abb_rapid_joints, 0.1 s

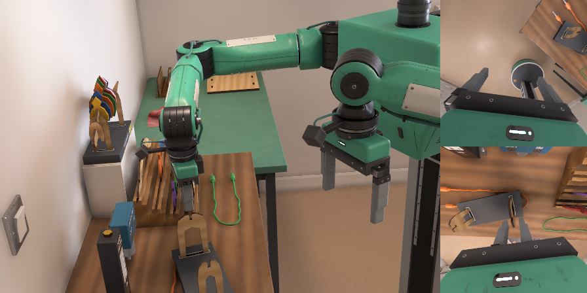R joints 89 29 -93 90 -92 86 -105, 632 -111 173, 0 0 -100, -25 -97 0, 24. L joints 114 62 -95 107 -74 101 -135, 528 349 374, 0 -1 -100, -1 -100 1, 110. Torso joints 709. Camera 1054 951 852, -40 -81 -43, -88 47 -7
T_ROB_R: MoveAbsJ [88.5,28.9,-93.2,89.9,-91.6,85.7,-104.6], vmax, fine, tool0;
T_ROB_R: g_MoveTo 23.9;
T_ROB_L: MoveAbsJ [114.4,62.2,-95.5,106.9,-74.0,101.4,-134.6], vmax, fine, tool0;
T_ROB_L: g_MoveTo 110.0;
Set_torso [709.5];

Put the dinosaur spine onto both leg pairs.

T_ROB_R: MoveAbsJ [90.8,32.7,-91.8,92.2,-89.6,88.3,-98.7], vmax, fine, tool0;
T_ROB_R: g_MoveTo 49.8;
T_ROB_L: MoveAbsJ [114.4,62.2,-95.5,106.9,-74.0,101.4,-134.5], vmax, fine, tool0;
